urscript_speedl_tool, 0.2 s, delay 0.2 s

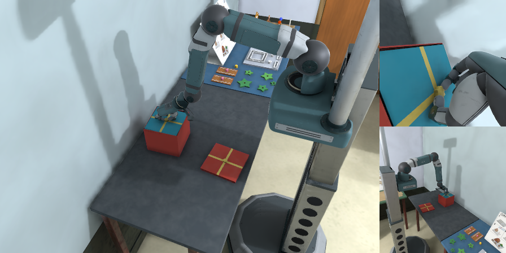R -156 1068 1106, -10 94 34, -99 -8 -7, 6, tips 18 30 107, 18 59 109, 6 44 63. Base. Camera 1213, -3 71 70, 100 4 0

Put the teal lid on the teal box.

speedl(in_tool([0.023, -0.006, 0.034, 0.15, 0.09, -0.04]), a=5)
rq_move(255)
set_thumb([0.000, 0.000, 0.000])
set_index([0.000, 0.000, 0.000])
set_middle([0.000, 0.000, 0.000])
set_base([0.000, 0.000, 0.00])
